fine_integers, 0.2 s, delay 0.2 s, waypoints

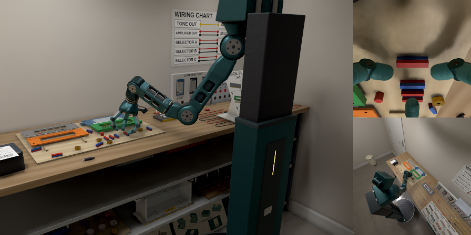R 429 339 30, -2 34 -94, -89 43 17, 52, tips 0 -34 139, 30 17 139, -29 17 139. Base. Camera -773 889 503, 78 -56 -29, -58 -82 2
42915,33897,3016,-15358,25105,4487,5165,0,-3441,13877,2967,1713,13931,-2919,1685,13858,0,0,0

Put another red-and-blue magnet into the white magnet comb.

42860,33778,2106,-15342,25095,4483,4424,0,-2841,13677,2517,1463,13631,-2469,1435,13658,-3,0,-13
